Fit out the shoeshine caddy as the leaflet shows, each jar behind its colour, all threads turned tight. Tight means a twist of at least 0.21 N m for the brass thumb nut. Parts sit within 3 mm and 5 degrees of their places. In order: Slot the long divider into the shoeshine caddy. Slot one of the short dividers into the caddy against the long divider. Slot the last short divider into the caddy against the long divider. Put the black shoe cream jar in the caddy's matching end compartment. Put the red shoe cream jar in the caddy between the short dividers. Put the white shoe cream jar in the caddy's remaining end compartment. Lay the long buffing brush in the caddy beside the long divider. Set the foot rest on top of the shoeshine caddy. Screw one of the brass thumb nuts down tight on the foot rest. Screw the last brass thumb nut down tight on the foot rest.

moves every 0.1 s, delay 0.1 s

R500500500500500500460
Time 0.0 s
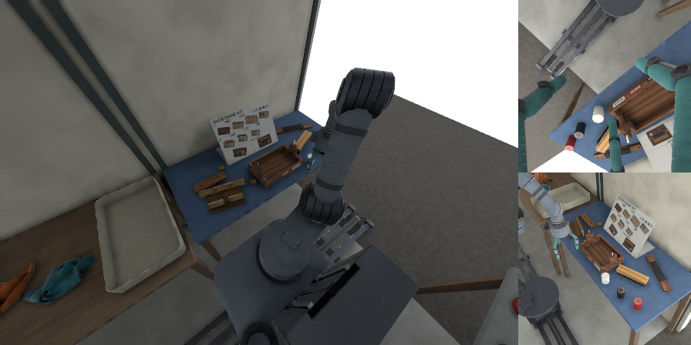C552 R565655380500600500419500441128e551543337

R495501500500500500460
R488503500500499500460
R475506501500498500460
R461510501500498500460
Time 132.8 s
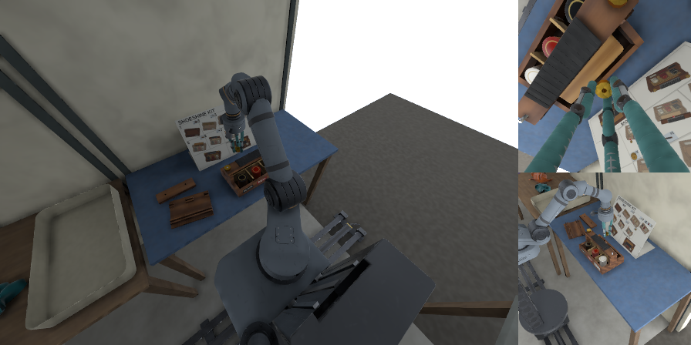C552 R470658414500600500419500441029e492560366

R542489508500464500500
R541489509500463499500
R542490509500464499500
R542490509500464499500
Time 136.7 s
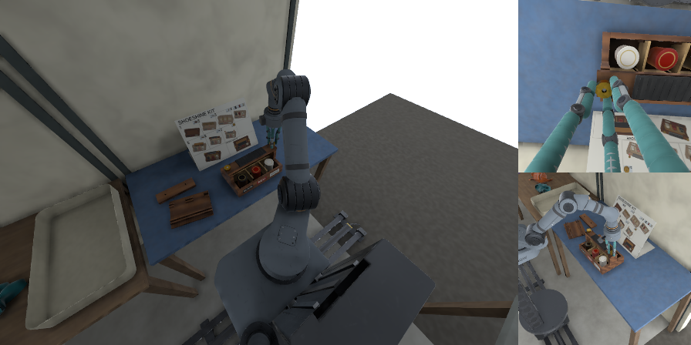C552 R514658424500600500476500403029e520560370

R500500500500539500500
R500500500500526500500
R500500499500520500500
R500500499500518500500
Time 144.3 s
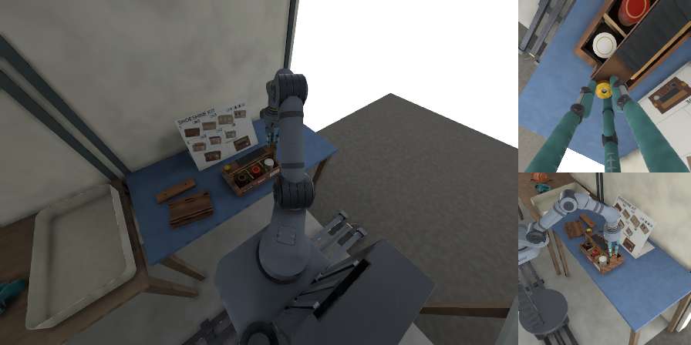C552 R514659424500600500409501460029e518559371

R501500500500552500500
R501500499500552501500e501500500
R501500499500552501500
R501500499500552501500
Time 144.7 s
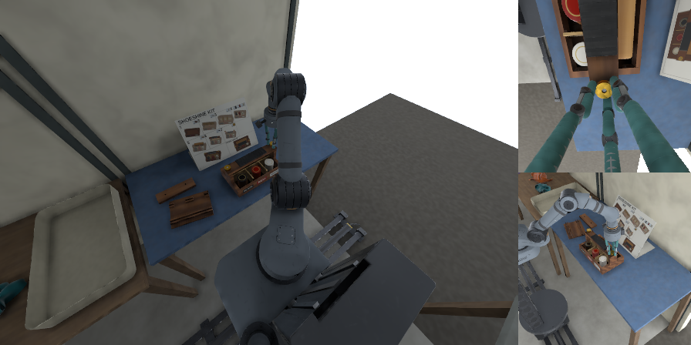C552 R514658424500600500406500534030e517559371

R500500499499552500500
R500500499499551500500
R500500499500552500500
R500500499500552500500
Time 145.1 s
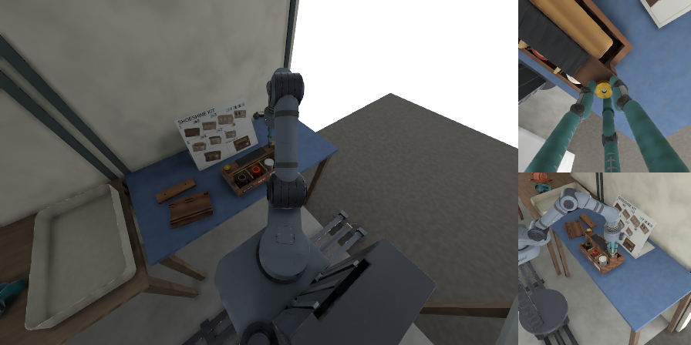C552 R514658424500600500456500590030e515559371

R500500499499552500500
R500500499499552500500
R500500499500552500500
R500500499500552500500
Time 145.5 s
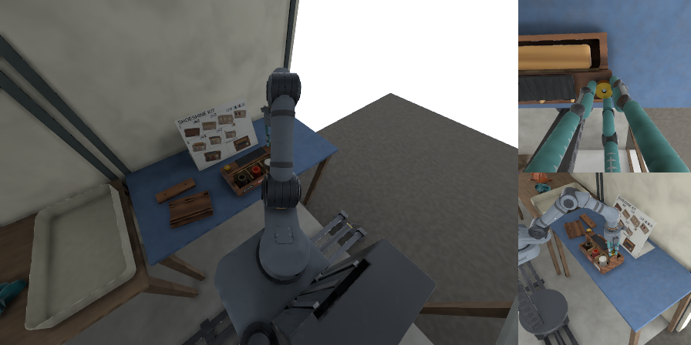C552 R514658424500600500532500595029e513559371

R499500499500552501500e499499500
R499500499500550500500
R499500499500540500500
R499500499500528501500
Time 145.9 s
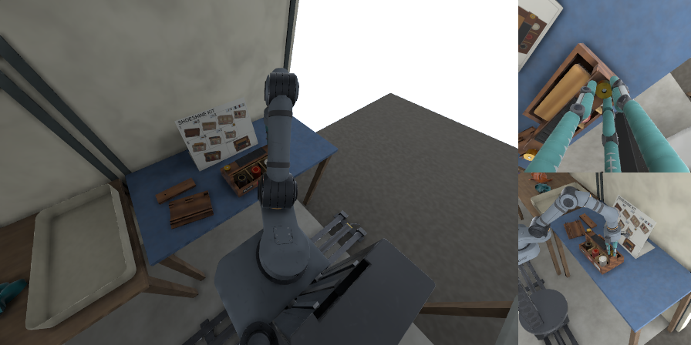C552 R514659424500600500587500549029e511559371

R499500499500515501500
R499500499500505500500
hold
hold
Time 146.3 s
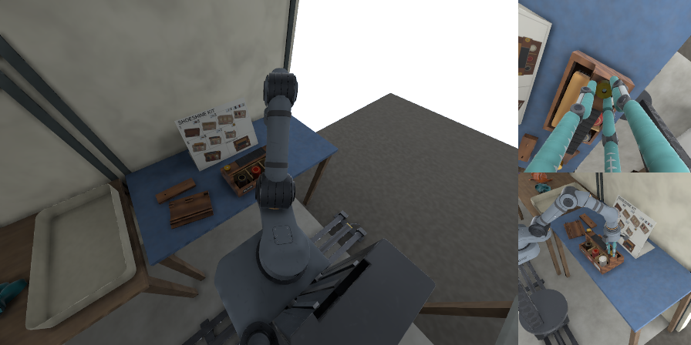C552 R514659424500600500595500531029e511559371

R499500499499496500510
R499500499499490500500
R499500499500474500500
R500500500501458500500
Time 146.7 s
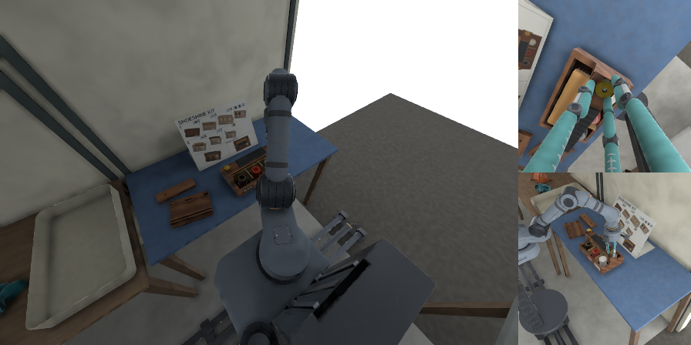C552 R514659424500600500591500541039e511559371

R501500501500449500500
R501500501500448500500
R500500500500449500500
R499500500500448500500
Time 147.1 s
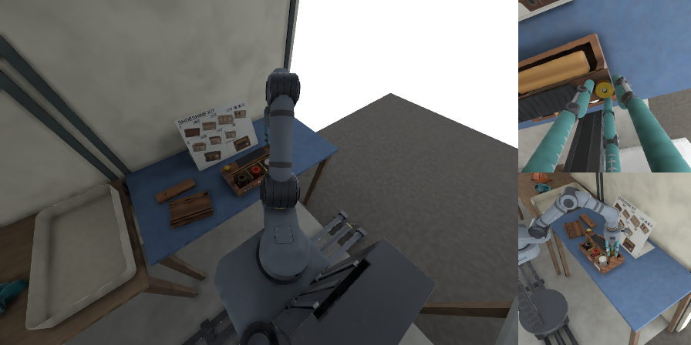C552 R514659424500600500540500592040e513559371

R500500500500448500500
R501500500500448500500
R500500500500448501500
R500500500500448501500
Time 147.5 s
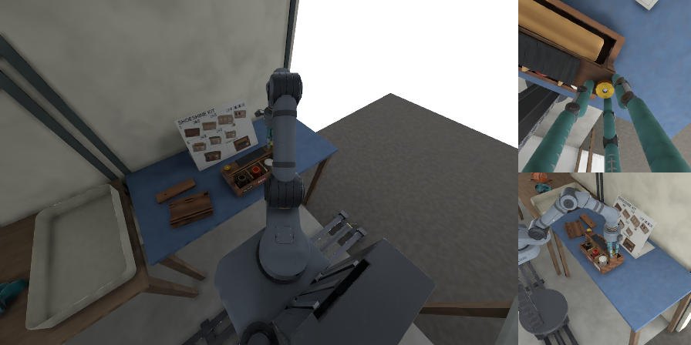C552 R514659424501600500465500594040e514559371

R500500500500448500500
R500500500500448500500
R500500500500448500500
R500500500500448500500
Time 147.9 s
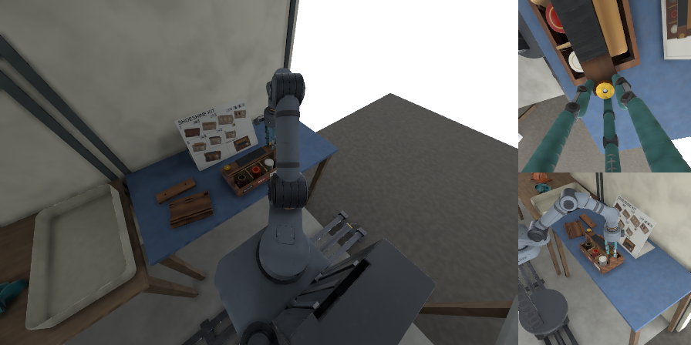C552 R514659424500600500409500542040e516559371

R500500500500449500500
R500500500500448500500e507503499
R500500500500448500500
R501500500500449500500
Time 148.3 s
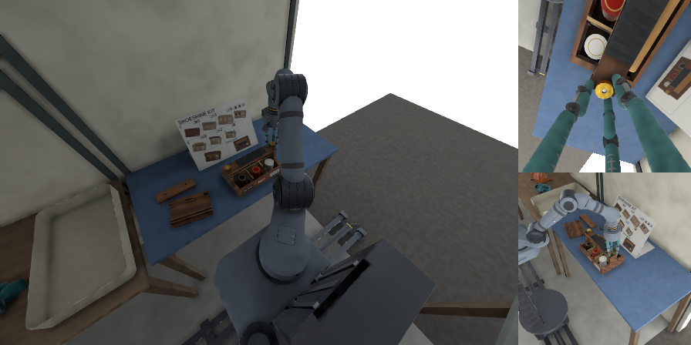C552 R514659424501600500406501467040e518559371

R500500501500448500500
R499500500500448500500
R500500500500448500500
R500500500500448500500
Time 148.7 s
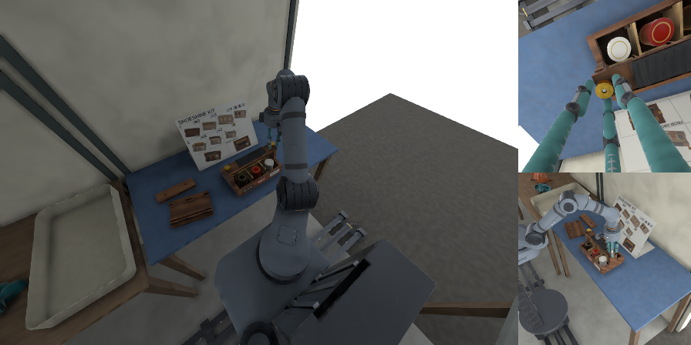C552 R514659424500600500455500411040e519560370

R500500500500449500500
R500500500500448500500
R500500500500448500500
R500500500500450500500
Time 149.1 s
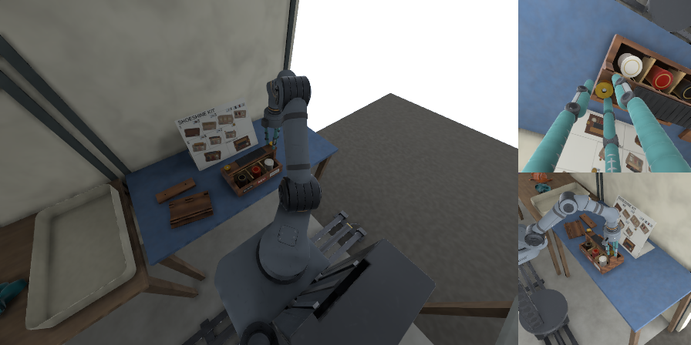C552 R514659424500600500530500405040e520561370

R500500500500460500500
R500500500500473500483
hold
R500500500500504500500
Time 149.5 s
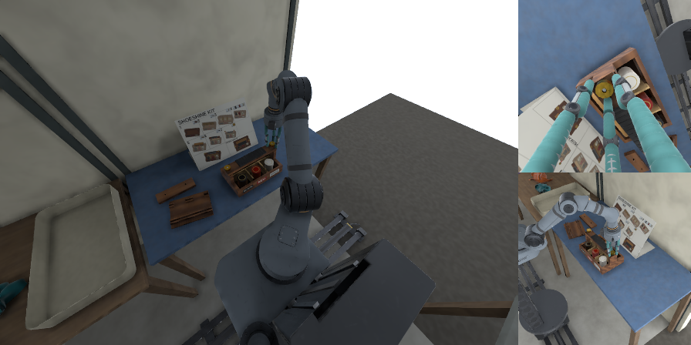C552 R514659424500600500573500432038e521561370

R500500500500525500500
R500500500500543500500
R500500500500551500500
R500500499499552500492
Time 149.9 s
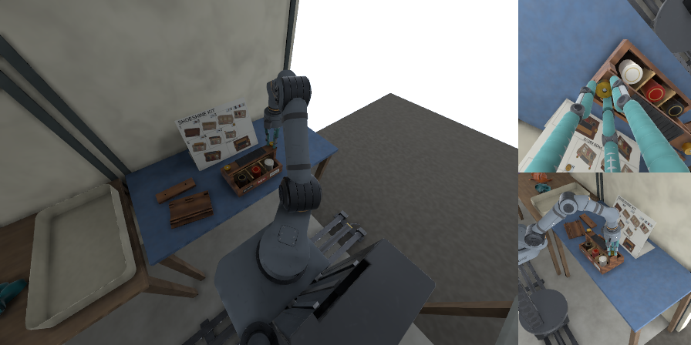C552 R514659424500600500538500408030e520561370

R500500499499552500500
R500500499500551500500e501500500
R500500499500552500500
R500500499500553501500
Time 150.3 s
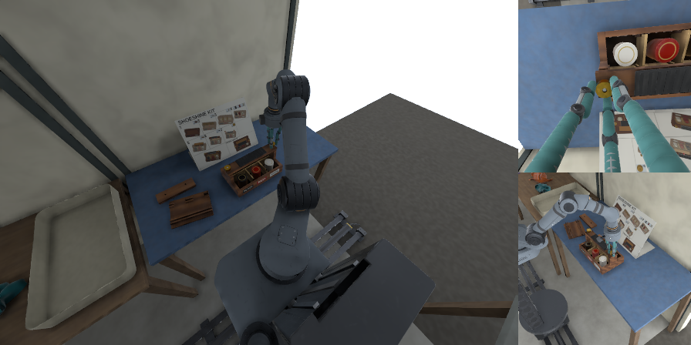C552 R514659424500600500463501407029e520560370

R500500499500552501500
R500500499500552501500
R500500499499552501500
R500500499499551501500
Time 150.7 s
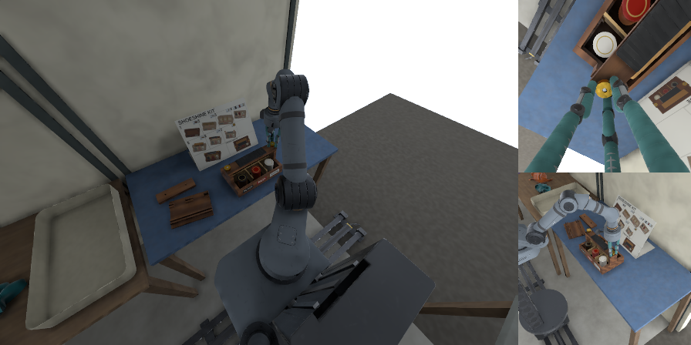C552 R514659424500600500409500459029e519560370

R500500499500552500500
R499500499500552500500
R499500499500552500500
R499500499500553500500
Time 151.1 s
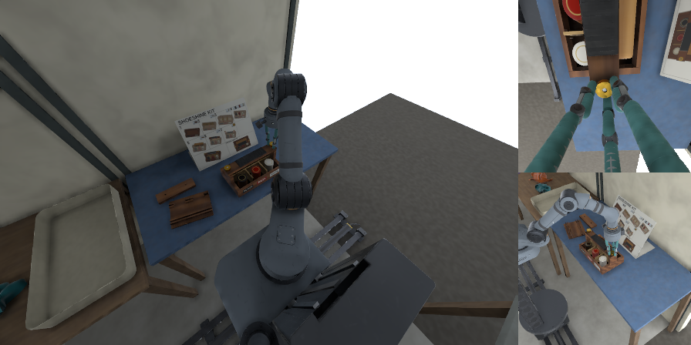C552 R514659424500600500406500534029e517559371

R499500499500552501500
R499500499500551501500
R499500499500551500500
R499500500499552500500
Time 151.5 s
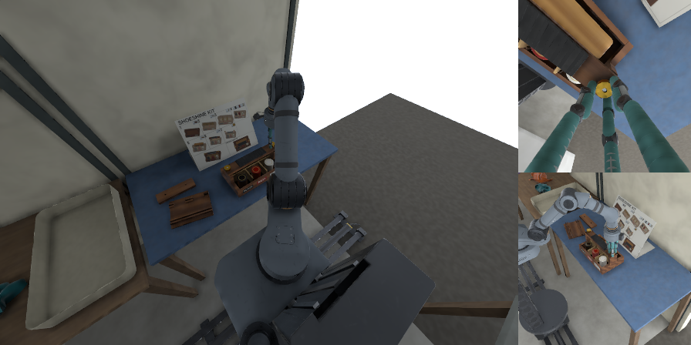C552 R514659424500600500456500590029e515559371

R499500500499552501500
R499500500500552500500
R499500500500552500500
R499500500500552500500e500500500
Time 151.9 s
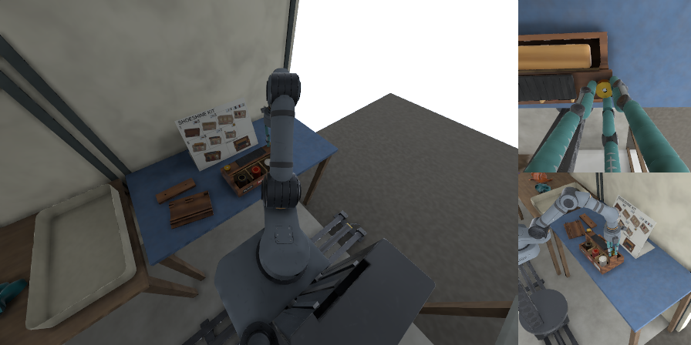C552 R514659424500600500532500595029e513559371

R500500500500551500500
R500500500500550500500
R500500500500541500500
R500500500500528500500
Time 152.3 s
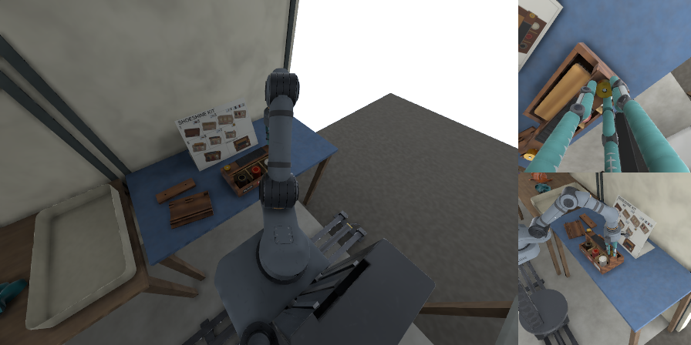C552 R514659424500600500587500549029e512559371

R500500500500515500500
hold
hold
R500500500500497500510
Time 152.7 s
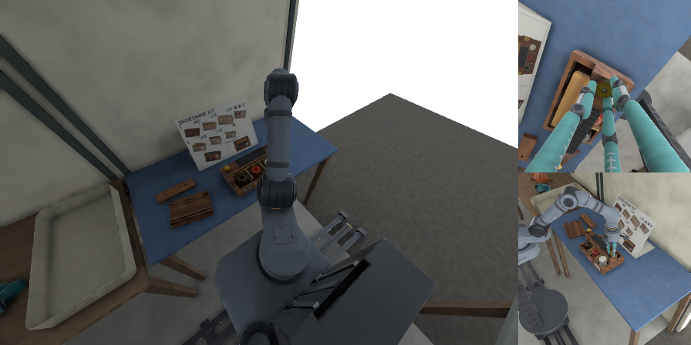C552 R514659424500600500595500531029e512559371

R500500500500491500500
R500500500500474500500
R500500500500458500500
R500500500500450500500
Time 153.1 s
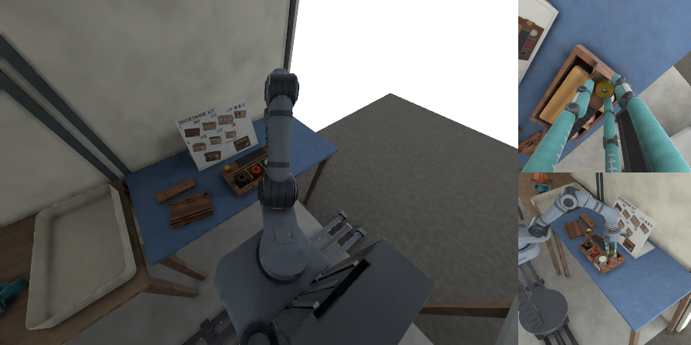C552 R514659424500600500583500555040e512559371

R501500500500448500500
R500500500500447500500
R500500500500448500500
R500500500500448501500
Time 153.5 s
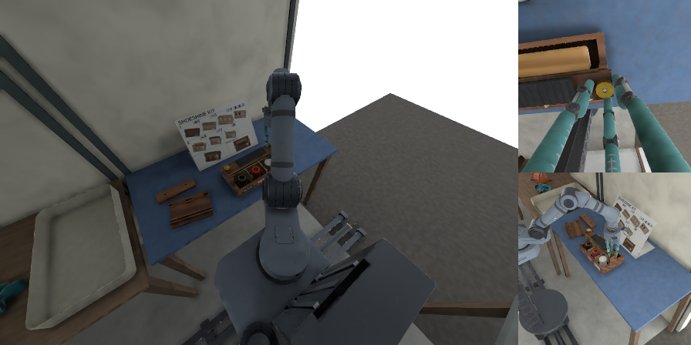C552 R514659424501600500521500598040e513559371

R500500500500449501500
R500500500500449500500
R500500500500448500500
R500500500500448500500
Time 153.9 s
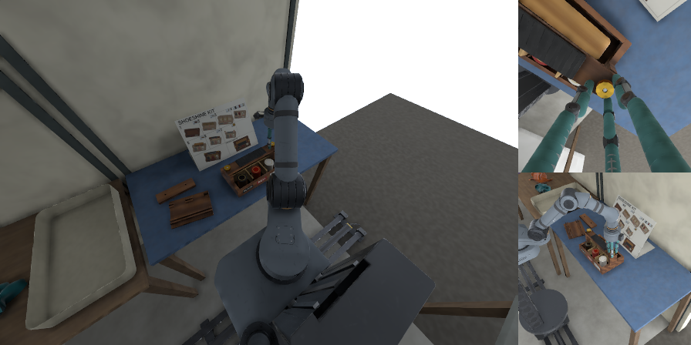C552 R514659424500600500447500585040e515559371

R500500500500449500500
R500500500500448500500
R500500500500448500500
R500500500500448500500
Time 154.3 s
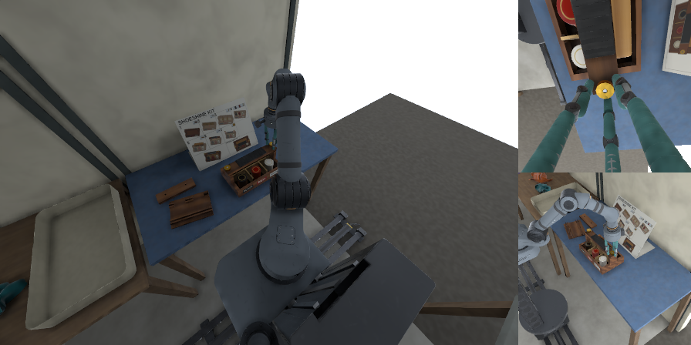C552 R514659424501600500403501524040e516559371

R500500501500449501500
R500500500500448500500
R500500500500448500500
R500500500500448500500
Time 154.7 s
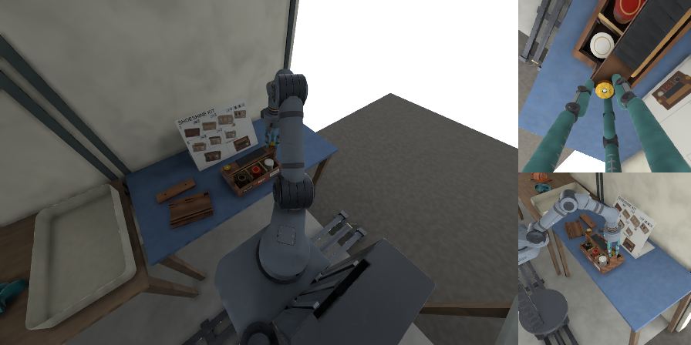C552 R514659424500600500414500450040e518560371

R500500500500448500500
R500500500500448500500
R500500500500449500500e506504499
R500500500500448500500
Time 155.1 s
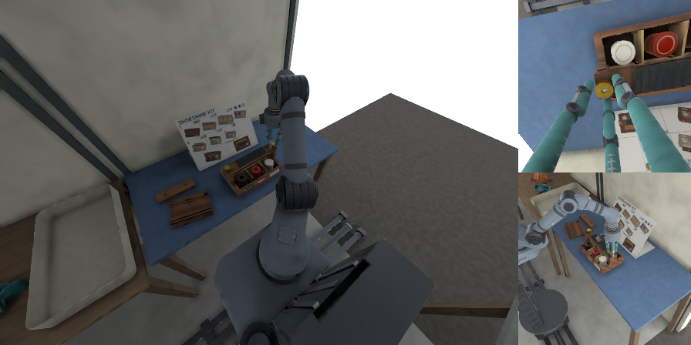C552 R514659424500600500473500404040e519560371

R500500500500448500500
R500500500500448500500
R500500500500449500500
R501500500500460500500
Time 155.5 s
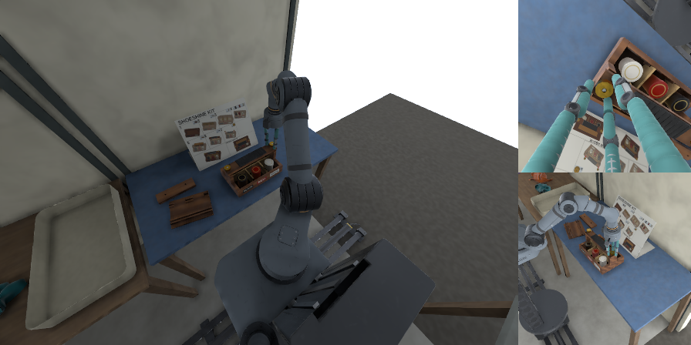C552 R514659424500600500547500412040e521561370

R500500500500472500483
R499500500500488500500
R500500500500504500500
R500500500500525500500
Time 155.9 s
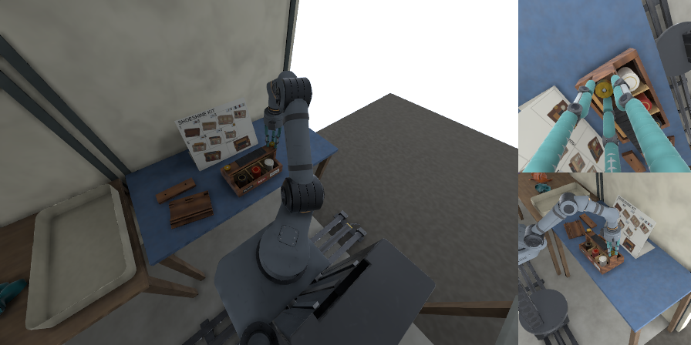C552 R514659424500600500573500431032e521562370

R500500499500543500500
R499500499500551500500
R499500499500552500500
R499500499500551500500
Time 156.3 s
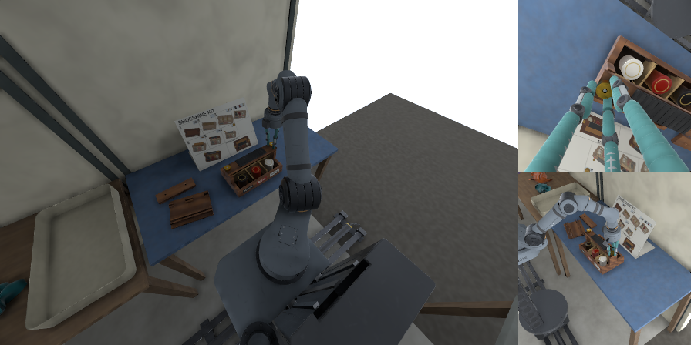C552 R514659424500600500519500402030e520561370

R499500499500552501500
R499500499499552501500
R499500500499552501500
R499500500500552501500e501501501
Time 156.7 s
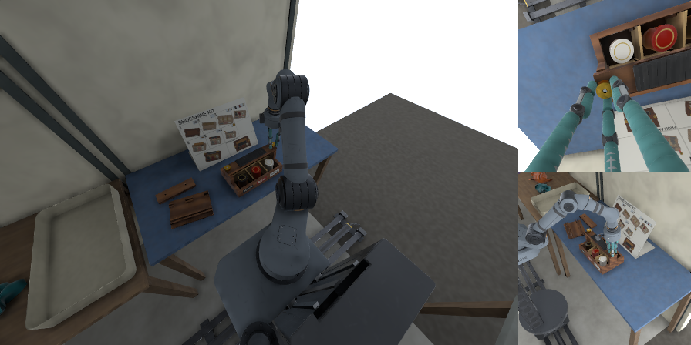C552 R514659424500600500446500416030e519560371

R499500500500553500500
R499500500500552500500
R499500500500552500500
R499500500500552500500
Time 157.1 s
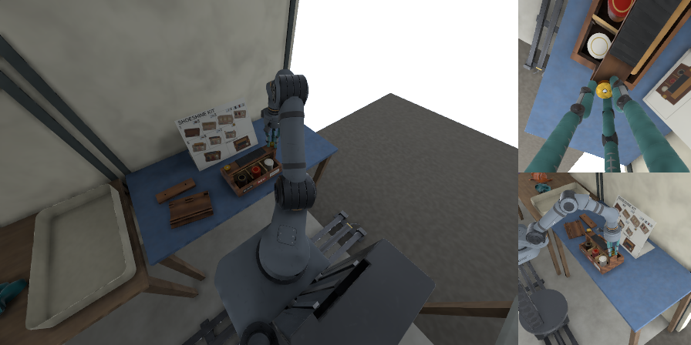C552 R514659424500600500403500477029e518560371

R500500500500552501500
R500500500500552501500
R500500500500551500500
R500500500500552500500
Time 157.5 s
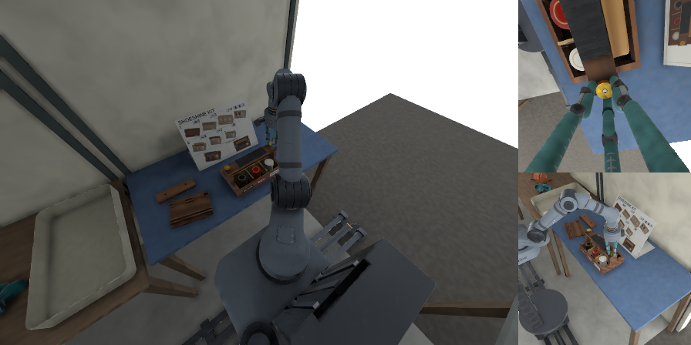C552 R514659424500600500414500552029e517559371

R500500500500552500500
R500500500500552500500
R500500500500552500500
R500500500500552500500
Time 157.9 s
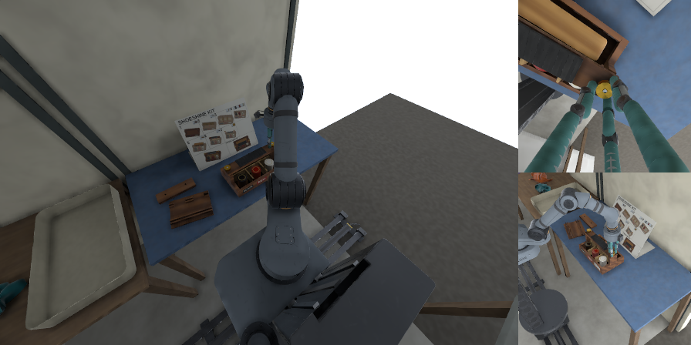C552 R514659424500600500474500597029e515559371

R500500500500552500500
R501500499500552501500
R501500499500552501500
R501500499499552500500e499501500
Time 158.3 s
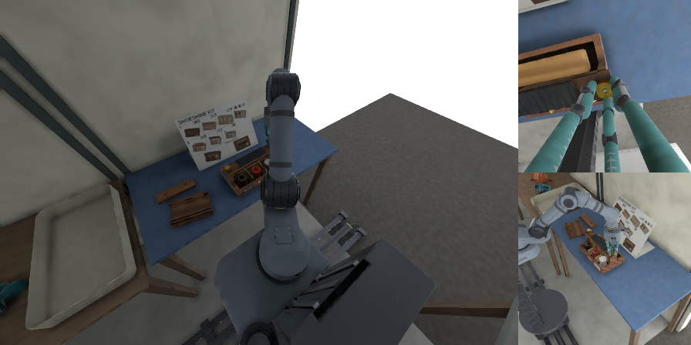C552 R514659424500600500549500587030e513559371

R500500499499551500500
R501500499499540500500
R500500499499528500500
R500500499500515500500
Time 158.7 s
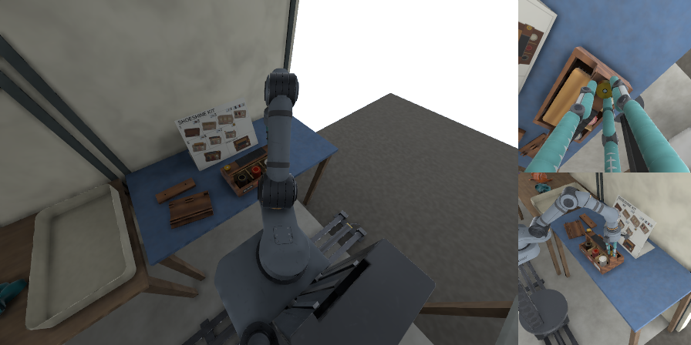C552 R514659424500600500592500540030e512559371

hold
hold
R500500499500497500510
R500500499500491500500
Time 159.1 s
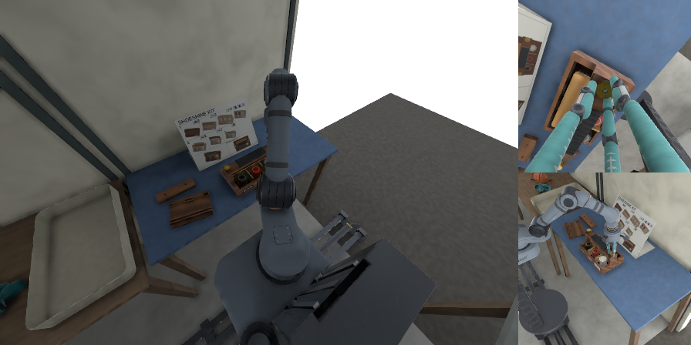C552 R514659424500600500595500531029e511559371

R500500499500474500500
R500500500500457500500
R501500500500449500500
R500500500500448500500
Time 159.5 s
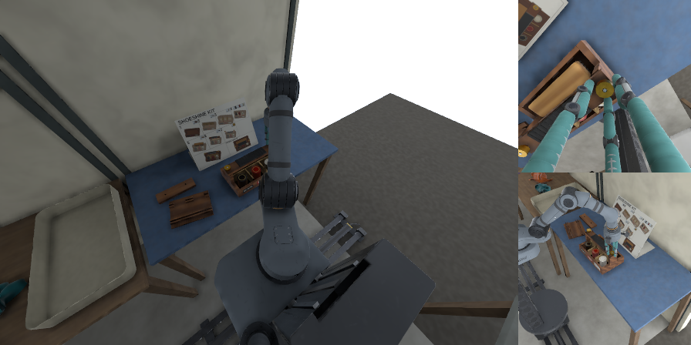C552 R514659424500600500571500570040e512559371

R500500500500448500500
R500500500500448500500
R500500500500449500500
R500500500500448500500
